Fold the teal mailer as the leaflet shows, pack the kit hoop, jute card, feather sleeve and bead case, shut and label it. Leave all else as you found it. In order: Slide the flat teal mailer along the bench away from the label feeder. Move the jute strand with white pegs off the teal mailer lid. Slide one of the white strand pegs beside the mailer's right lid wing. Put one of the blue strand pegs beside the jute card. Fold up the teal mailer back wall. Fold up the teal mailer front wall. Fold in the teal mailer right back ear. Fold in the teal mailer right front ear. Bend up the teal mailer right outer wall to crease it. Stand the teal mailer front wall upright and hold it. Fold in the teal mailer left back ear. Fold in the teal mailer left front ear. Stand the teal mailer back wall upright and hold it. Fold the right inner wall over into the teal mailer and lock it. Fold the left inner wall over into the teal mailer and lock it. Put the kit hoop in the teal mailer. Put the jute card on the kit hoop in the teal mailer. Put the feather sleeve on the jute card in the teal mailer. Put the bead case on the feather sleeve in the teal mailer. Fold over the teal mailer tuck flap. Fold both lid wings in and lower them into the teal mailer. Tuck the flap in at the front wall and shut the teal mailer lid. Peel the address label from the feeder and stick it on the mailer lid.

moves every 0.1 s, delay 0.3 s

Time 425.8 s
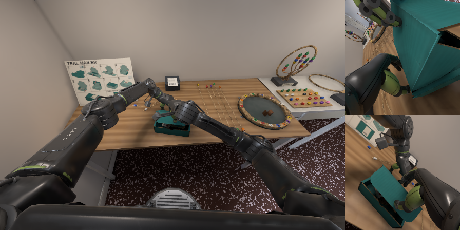C550 R503618351496598518479482596048t515514624i524578625m506577625r490540566l479539560e579601295 L495643381502599513401500514051t515486625i523420625m506420625r490460566l479461560e441575316 E502550

Rl501500497
Rr500500497
Rr500500497l501500497
Rt500504500r500500497 Li501500500
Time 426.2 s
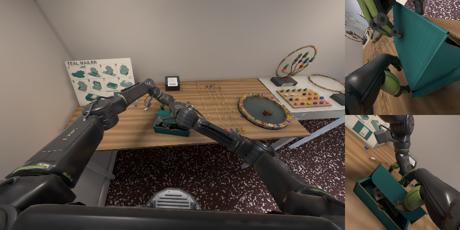C550 R503622354495597525480475595044t515516624i524576625m506575624r490540564l479539558e580603293 L495643381502599513401500514052t515486625i523420625m506420625r490460566l479461560e441574316 E502550

Rt500502500i499500500m500501501r500501498l500501498
R500504498505500501500t500501500i500501500 Li502501500
R500510494512500503500r500501501l500501501
R500514490517500504500t500501500m500501500l500500502e512516477 Li501501499
